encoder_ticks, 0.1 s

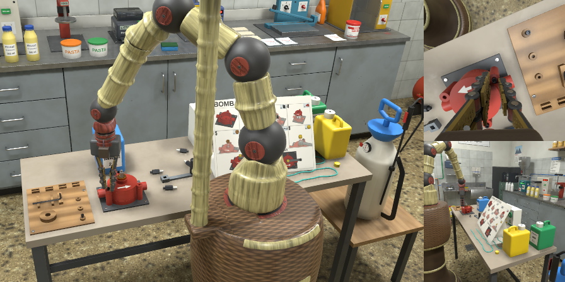R joints -46 16 40 94 0 30 -116, 390 374 85, 0 0 -100, 30 95 0, 16. Torso joints 295. Base. Camera -930 528 1012, 81 -32 -50, -33 -94 6
1524,2235,2502,3116,2047,2384,723,16,295,0,0,2048

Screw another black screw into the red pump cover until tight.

1522,2238,2501,3112,2047,2387,385,0,295,0,0,2048
